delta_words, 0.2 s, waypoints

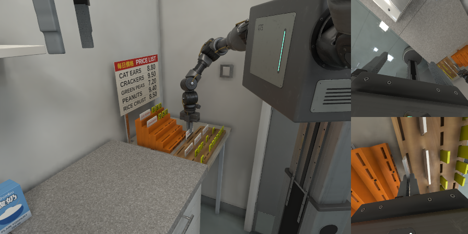R 74 555 1116, -1 100 0, 89 1 -46, 5. L -169 13 360, 0 100 0, -3 0 100, 110. Base. Camera 1435, -1 38 92, 100 2 0

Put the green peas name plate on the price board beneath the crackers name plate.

R left 31 up 35 near 4 tipaway 0 close 5 L right 0 B500500500
